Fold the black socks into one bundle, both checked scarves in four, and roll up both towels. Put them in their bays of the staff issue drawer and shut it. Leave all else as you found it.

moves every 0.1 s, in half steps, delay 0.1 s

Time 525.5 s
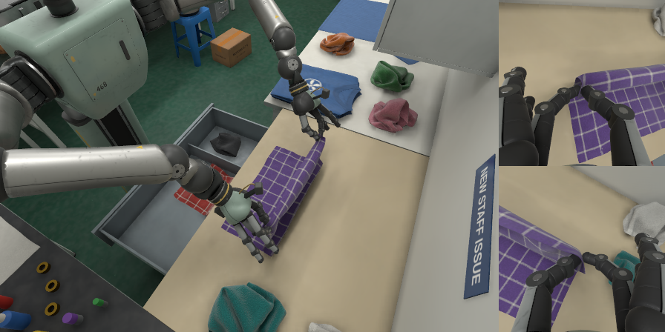C553 R509663322568571481499475403000t500491644i523578645m500507645r477586642e400574303 L552662400541569441429484432000t500508646i523419644m500493648r477422645e492586509

R529496482 L530496484
R529498482 L530496484
R522500486 L523496488
R513498491 L516498491
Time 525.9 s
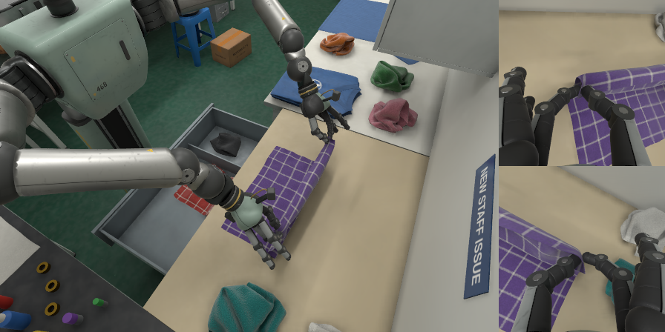C553 R515662319568571481498476403000t500491644i523578645m500507645r477586642e403575305 L559662397541569441429484432000t500508646i523419644m500493648r477422645e494586504

R501498497 L502500499
R487502505 L486502508
R474506512 L474506514
R467510515 L467510515
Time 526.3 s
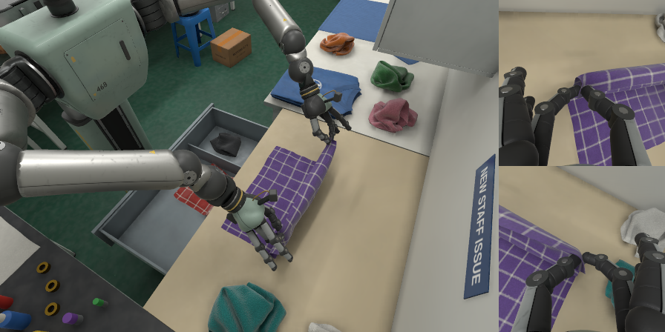C553 R515663319568571481498476403000t500491644i523578645m500507645r477586642e404576305 L558663397541569441429484432000t500508646i523419644m500493648r477422645e494587503

R464512517 L464512517
R466514516 L467512518
R470512516 L468514517
R470514516 L469514515
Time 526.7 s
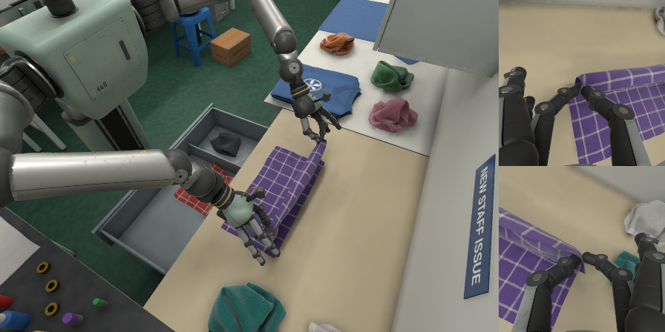C553 R508666323568571481498476403000t500491644i523578645m500507645r477586642e401576303 L551666401541569441429484432000t500508646i523419644m500493648r477422645e492588508

R471514514 L471514514
R471516514e499502498 L472514515
R472516515 L471516514
R470518516 L469518515
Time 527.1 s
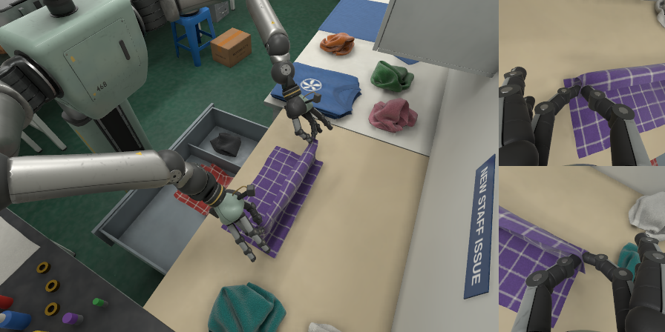C553 R502670326568571481498476403000t500491644i523578645m500507645r477586642e399577302 L546669404541569441429484432000t500508646i523419644m500493648r477422645e491589513

R467522515 L468522517
R467522515 L466522516
R467522515 L467522515
R466526516 L466526516
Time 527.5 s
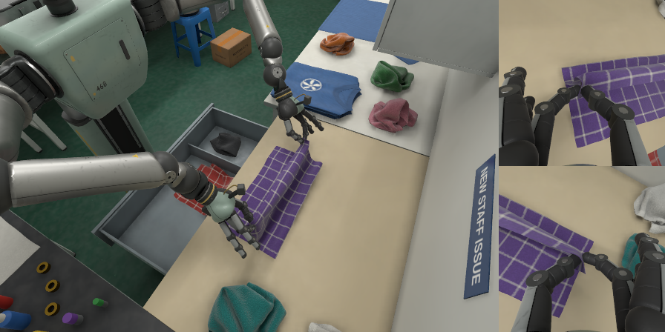C553 R496674329568571481498476403000t500491644i523578645m500507645r477586642e398578301 L539674407541569441429484432000t500508646i523419644m500493648r477422645e489592517

R468526517 L468526517e498508508
R472526515 L470524516
R473528513 L473522513
R474526512 L474522512
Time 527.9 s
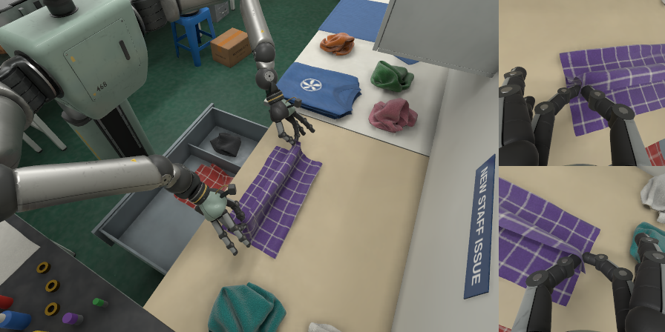C553 R489681333568571481498476403000t500491644i523578645m500507645r477586642e398582300 L533680411541569441429484432000t500508646i523419644m500493648r477422645e488594520

R476526511 L479520511
R478528510 L479520511
R481526511 L480518509
R483524507 L481518508
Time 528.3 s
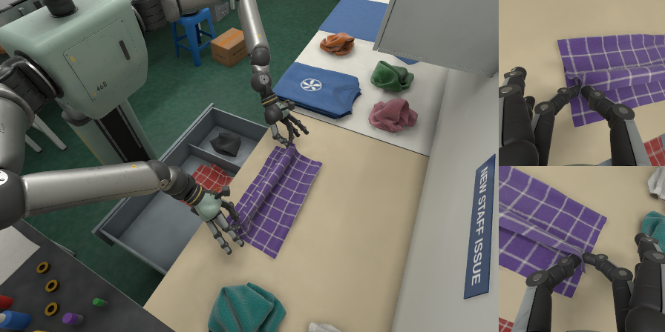C553 R485687335568571481498476403000t500491644i523578645m500507645r477586642e398586299 L528685413541569441429484432000t500508646i523419644m500493648r477422645e486596522

R489514504 L489510506
hold
hold
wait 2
R493504504 L492502502
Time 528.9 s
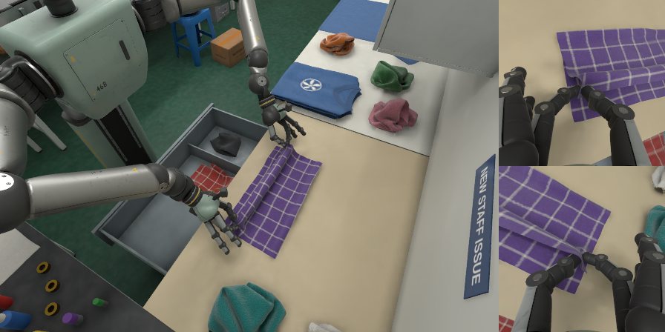C553 R483690336568571481498476403000t500491644i523578645m500507645r477586642e398588299 L527687414541569441429484432000t500508646i523419644m500493648r477422645e486597523

R488508507 L489504504
R483512507 L485506506
R485510506497500499500 L487504505
R487508505 L487504505
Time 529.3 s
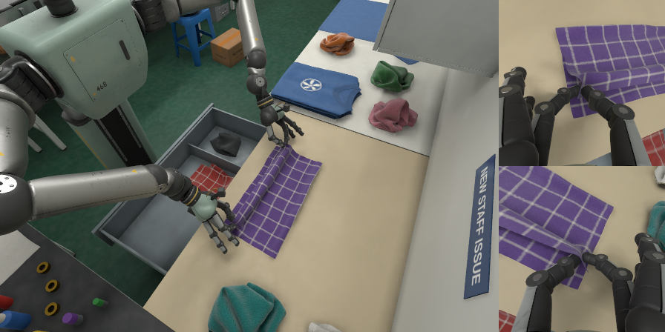C553 R481692337568571481498476403000t500491644i523578645m500507645r477586642e398589299 L524689415541569441429484432000t500508646i523419644m500493648r477422645e485598523

R488506507 L489504504
R487506505 L489502504
R487506505 L489500504
R487506505 L487500505
